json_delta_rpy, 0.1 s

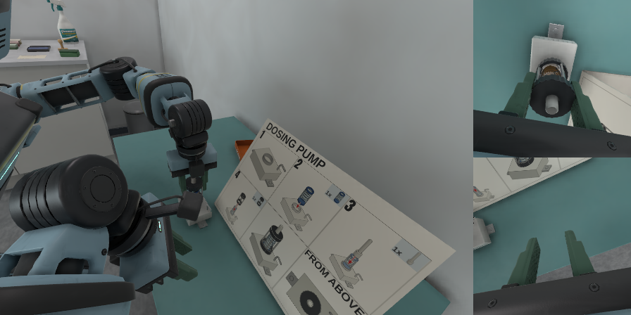R 491 -247 163, 47 1 -88, 1 -100 -1, 34. L 549 -17 93, 1 1 -100, 100 9 1, 43. Base. Camera 477 -435 515, 33 73 -60, 93 -35 9

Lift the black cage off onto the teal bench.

{"left": {"position": {"x": 0.1, "y": 0.1, "z": 10.4}, "grip": 0.30}}
